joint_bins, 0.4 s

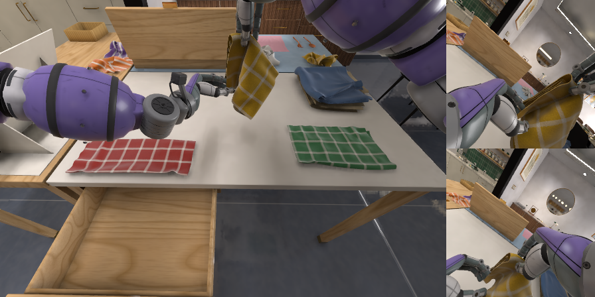R joints 118 26 -62 99 44 -92 57, 621 -47 1112, 26 1 -97, 96 5 26, 1, tips 14 42 122, 21 57 125, 4 57 125, -13 53 121. L joints 128 37 -121 110 163 42 20, 617 -11 997, 37 -90 -24, -93 -38 0, 23, tips 15 -28 124, 21 -66 125, 4 -66 125, -13 -66 122. Torso joints 377. Base. Head 0 50. Camera 179 0 1252, 64 0 -77, 0 -100 0

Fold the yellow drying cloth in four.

128 128 128 128 128 128 128 0 128 128 128 128 128 128 128 128 128 128 128 128 129 126 128 125 130 127 127 62 128 128 128 128 128 128 128 128 128 128 128 128 128 128 128 128 128 128
